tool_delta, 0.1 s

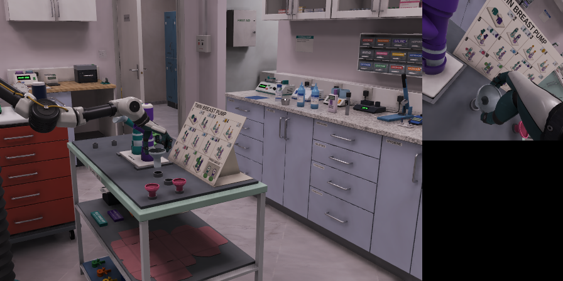R -224 488 1680, 3 100 -1, 87 -2 50, 69, tips 15 5 124, 24 89 125, 6 89 125, -10 41 57, -22 41 52. Base. Camera 613, 0 26 97, 100 0 0

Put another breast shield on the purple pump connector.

R523488460494493503485t501519499i499491500m500490499r499501498l500500500 B500500500
